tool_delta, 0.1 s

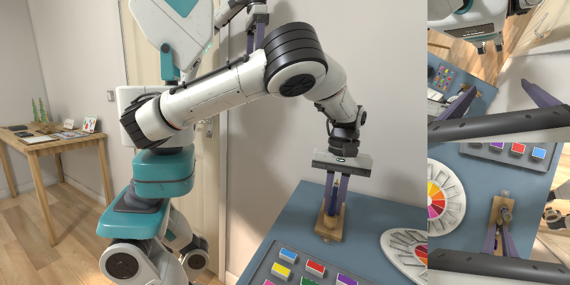R 335 322 491, 0 100 0, -84 0 54, 16. L 148 -103 782, 0 100 0, -4 0 100, 128. Base. Camera 360, 0 25 97, 100 0 0

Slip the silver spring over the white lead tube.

R500500506500500500500 B500500500
